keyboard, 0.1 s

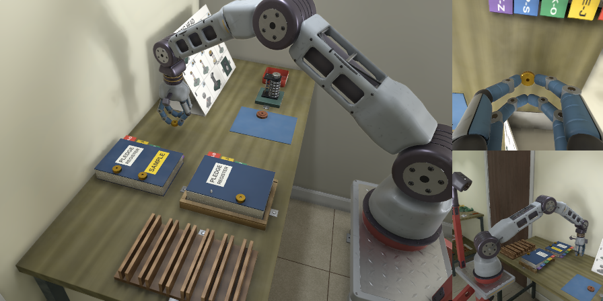R -134 682 967, 1 100 8, -99 0 17, 19, tips 18 -17 147, 18 18 146, -18 6 143, -18 -6 143. Base. Camera 747, 3 65 76, 100 -5 0

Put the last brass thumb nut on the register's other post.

> a1 r17 s6 q8 x14
